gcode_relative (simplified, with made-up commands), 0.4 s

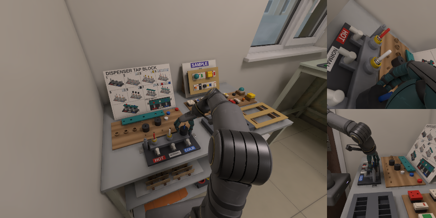R 420 -42 75, 0 0 -100, 29 96 0, 44, tips 12 11 105, 18 68 105, 4 68 105. Camera 24 142 538, 77 -15 -62, -20 -98 0

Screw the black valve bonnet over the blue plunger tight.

G91 G1 X-0.4 Y0.2 Z0.5 A0.0 B0.0 C-4.9 S23.0
M100 (thumb) -0.2 1.3 0.1
M100 (index) 0.0 -4.7 0.1
M100 (middle) 0.0 -8.4 0.0
